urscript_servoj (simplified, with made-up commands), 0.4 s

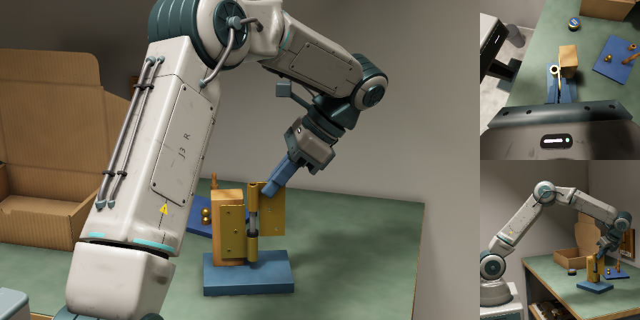R joints -5 38 -26 84 -138 -93 -144, 564 7 1029, -26 56 -79, 91 42 0, 3. Torso joints 504. Base. Camera -394 -332 1494, 86 35 -38, 37 -93 -1
servoj([-0.0933, 0.6551, -0.4601, 1.4667, -2.4154, -1.6221, -2.5220])
rq_move(249)
set_torso([0.504])
set_base([0.000, 0.000, 0.0000])

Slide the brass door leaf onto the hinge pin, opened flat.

servoj([-0.0920, 0.6682, -0.4551, 1.4714, -2.4099, -1.6075, -2.5297])
rq_move(255)
set_base([0.000, 0.000, 0.0001])
